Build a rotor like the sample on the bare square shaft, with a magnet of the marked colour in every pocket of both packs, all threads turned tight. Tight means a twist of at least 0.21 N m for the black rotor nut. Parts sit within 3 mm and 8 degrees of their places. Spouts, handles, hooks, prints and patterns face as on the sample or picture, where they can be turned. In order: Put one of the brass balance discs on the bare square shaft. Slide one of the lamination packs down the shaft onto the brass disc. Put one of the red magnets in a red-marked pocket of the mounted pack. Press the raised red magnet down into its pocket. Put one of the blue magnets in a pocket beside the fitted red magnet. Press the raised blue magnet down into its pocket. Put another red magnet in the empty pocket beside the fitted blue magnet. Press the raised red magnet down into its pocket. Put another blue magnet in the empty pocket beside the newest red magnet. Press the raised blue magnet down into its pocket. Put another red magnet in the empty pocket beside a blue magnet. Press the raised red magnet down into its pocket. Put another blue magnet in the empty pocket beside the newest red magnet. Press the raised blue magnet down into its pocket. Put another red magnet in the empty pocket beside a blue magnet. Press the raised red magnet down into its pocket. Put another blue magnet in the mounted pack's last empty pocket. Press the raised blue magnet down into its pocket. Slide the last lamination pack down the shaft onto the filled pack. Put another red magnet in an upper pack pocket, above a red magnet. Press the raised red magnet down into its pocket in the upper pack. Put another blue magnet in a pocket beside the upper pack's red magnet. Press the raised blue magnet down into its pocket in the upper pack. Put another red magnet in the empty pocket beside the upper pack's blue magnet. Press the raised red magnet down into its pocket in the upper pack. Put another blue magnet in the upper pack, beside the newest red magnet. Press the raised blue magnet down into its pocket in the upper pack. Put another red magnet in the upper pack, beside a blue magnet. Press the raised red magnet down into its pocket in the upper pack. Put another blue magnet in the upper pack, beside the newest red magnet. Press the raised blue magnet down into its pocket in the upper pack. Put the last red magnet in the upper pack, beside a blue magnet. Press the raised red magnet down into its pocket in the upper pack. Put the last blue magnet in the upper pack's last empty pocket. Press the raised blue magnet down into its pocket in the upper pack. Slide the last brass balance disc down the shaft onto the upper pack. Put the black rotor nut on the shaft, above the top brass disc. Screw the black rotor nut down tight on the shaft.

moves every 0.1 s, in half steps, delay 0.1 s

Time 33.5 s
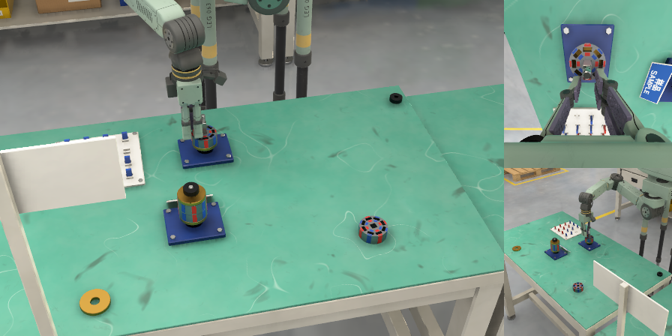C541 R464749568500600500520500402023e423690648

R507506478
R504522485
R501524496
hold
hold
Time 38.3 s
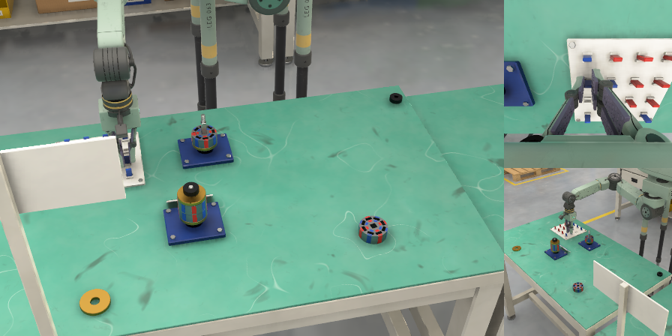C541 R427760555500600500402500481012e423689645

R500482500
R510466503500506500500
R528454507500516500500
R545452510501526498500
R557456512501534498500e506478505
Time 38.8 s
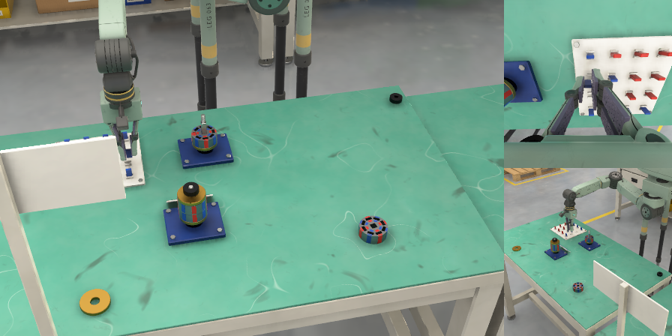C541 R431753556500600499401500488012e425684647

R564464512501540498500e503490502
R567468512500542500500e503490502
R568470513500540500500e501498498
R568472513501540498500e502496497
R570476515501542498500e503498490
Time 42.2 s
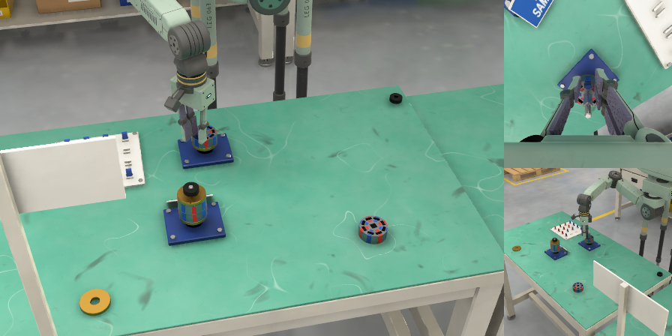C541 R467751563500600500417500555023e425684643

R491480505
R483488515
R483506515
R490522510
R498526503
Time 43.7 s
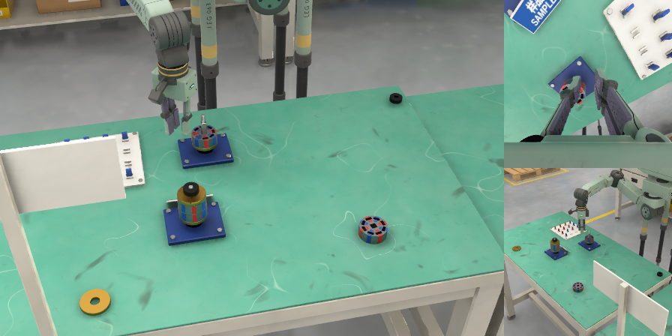C541 R456745562500600500410500543023e425684647

R418508458500460500500
R420510457499458502500
R420512457499458502500
R420516457499458502500
R421522458499460502500
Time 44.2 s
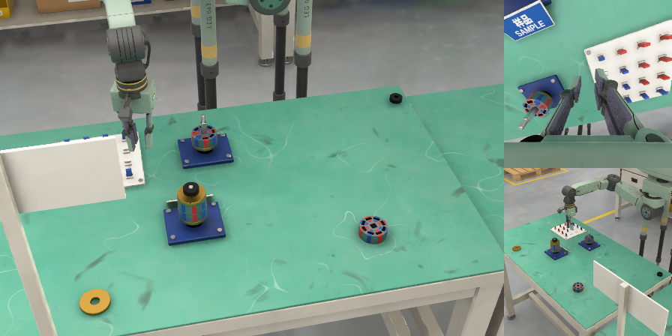C541 R435746551501600500400501508023e424691640

R429532461499464502500
R439540467499470502500
R462544480
R486542492498494503500
R498534499
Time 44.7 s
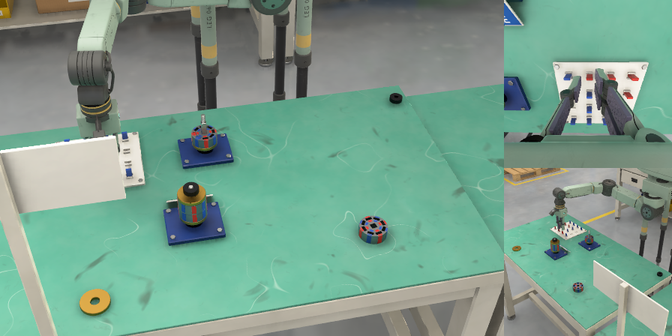C541 R419755543501600501402501480023e425698632

R502522501
R500512500
R500504500500500500500
hold
hold
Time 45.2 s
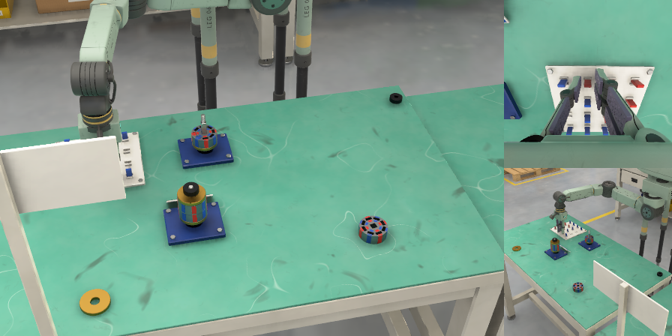C541 R419760542500600500402500479023e425700633

hold
R500500500500500500484
hold
hold
hold
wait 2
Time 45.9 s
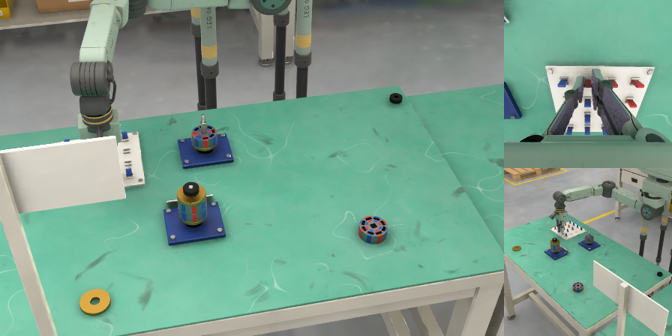C541 R419760542500600500402500479013e425700633

hold
hold
R500492500
R500480500
R515466504
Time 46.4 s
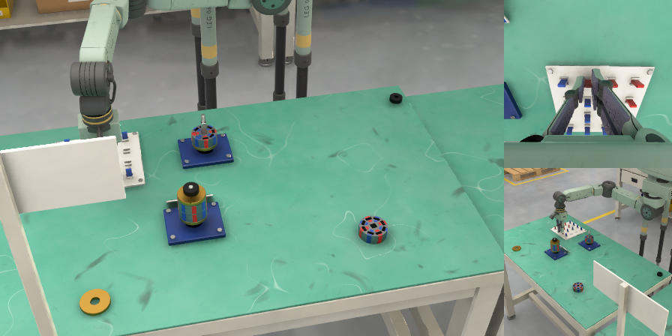C541 R419760542500600500402500479012e425700633

R538454513
R564450525
R582454532
R590462535
R595468537
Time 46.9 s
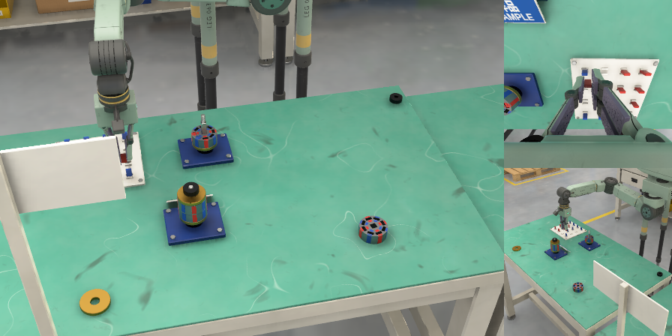C541 R430749547499600499402499479012e425693637

R594470536
R597472536
R597474536
R595478537
R594486536e504490495
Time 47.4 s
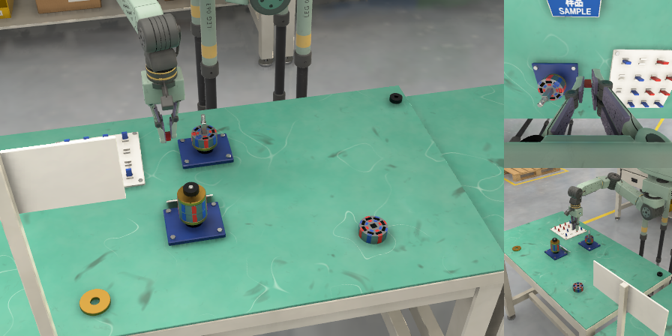C541 R455741556499600499402499479012e425686641

R585502531e503498490
R562516521
R530524511
R508520503
R500512500
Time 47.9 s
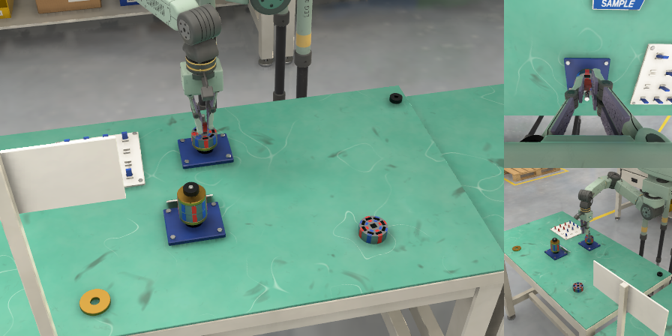C541 R473742563499600500402499479012e426685640

hold
hold
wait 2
R500508500
R500516500
R500520500
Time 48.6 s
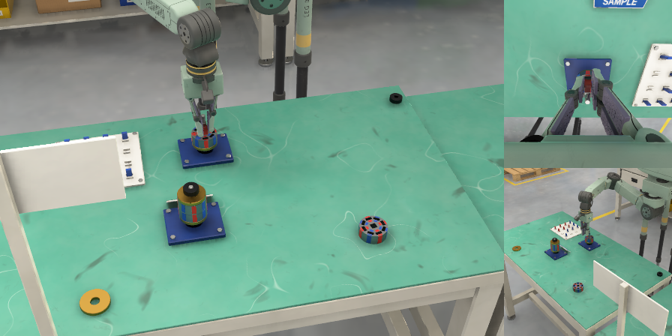C541 R473745563500600500402500479012e425687640

R500520500
R500522500
R500524500
R500518500
hold
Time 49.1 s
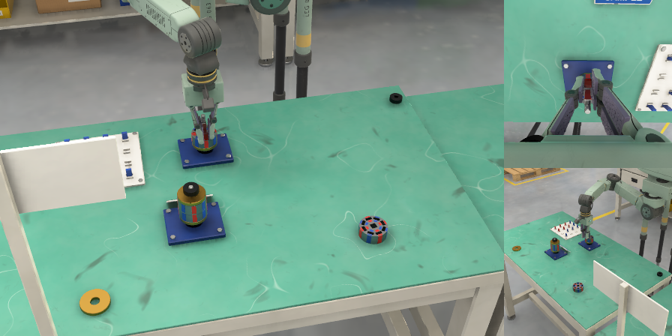C541 R473750563500600500402500479012e425689640

hold
hold
R500502500500500500511
hold
hold
hold
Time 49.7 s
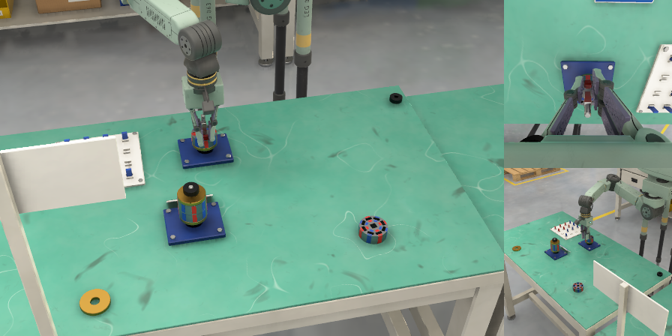C541 R473751563500600500402500480020e425689640

R500500500
hold
R498494499
R497482500
R488480498
R477488497
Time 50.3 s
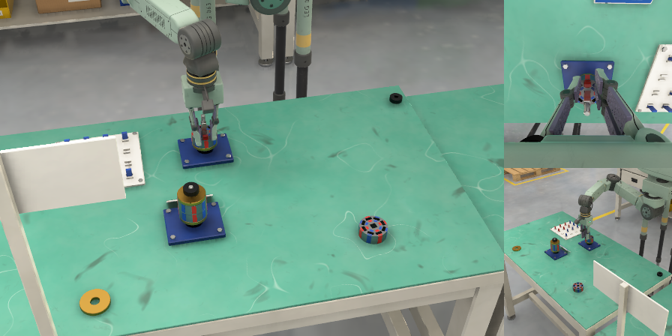C541 R472748563500600500402500479023e425688640

R477506497
R487524500
R494526501
R497516500
hold
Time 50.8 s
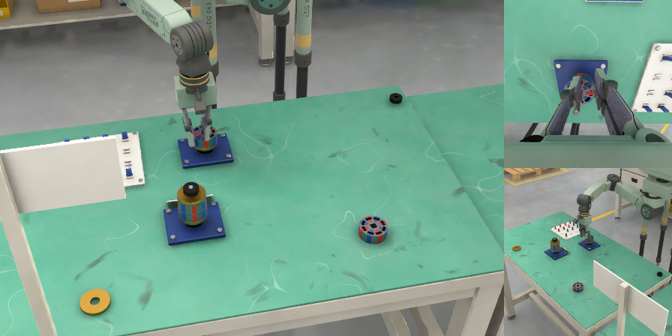C541 R469751562500600500402500479023e424690641

hold
R500492500
R496478499
R477468490
R455468480
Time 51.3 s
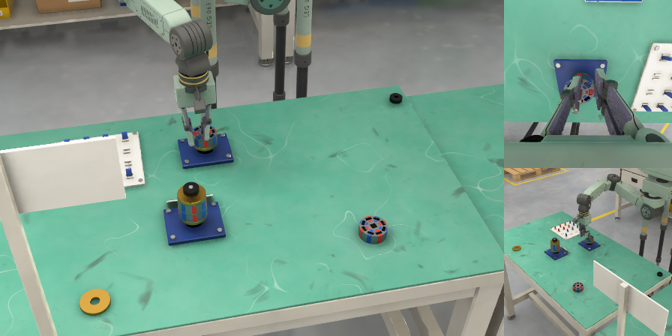C541 R468748562500600500402500479023e425688642

R434484468
R420498462
R414508460
R414512460
R416518461
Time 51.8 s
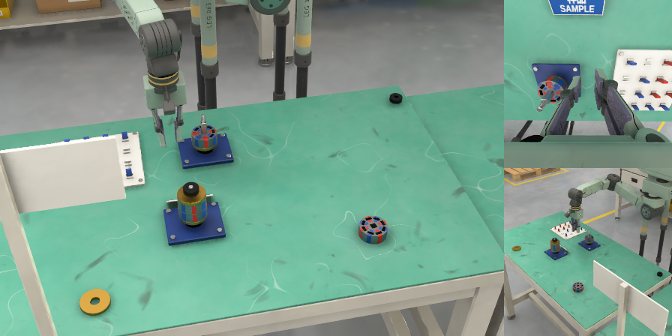C541 R449746553501600500402501479023e425690640

R419522461
R428532466
R437544470
R464546481
R488544493
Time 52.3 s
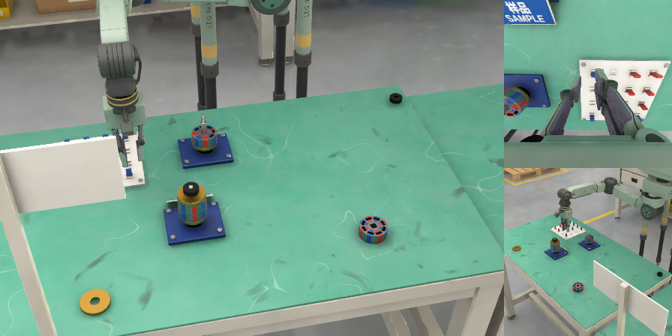C541 R430754545501600500402501480023e425696635

R498532499
R500524500
R500512500
hold
hold
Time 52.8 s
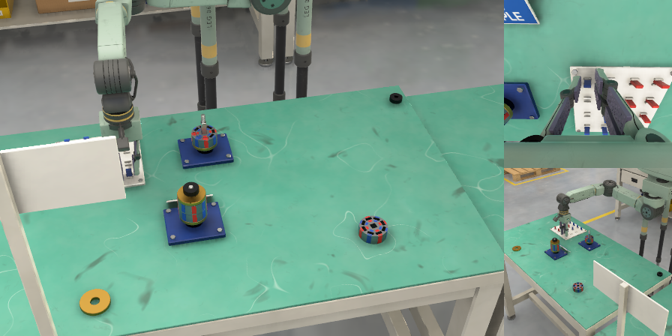C541 R430760544500600500402500479023e424699635

hold
hold
R500500500500500500484
hold
hold
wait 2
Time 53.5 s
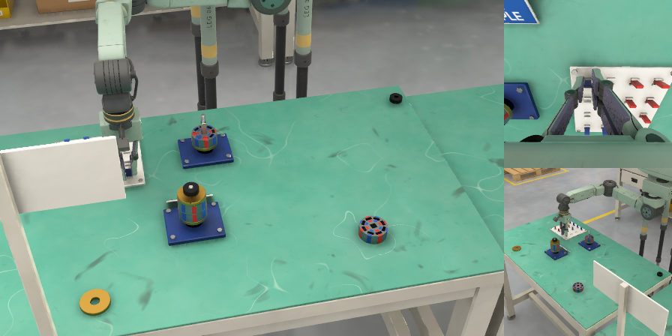C541 R430760544500600500402500479013e424699635

hold
hold
hold
R500492500
R500480500
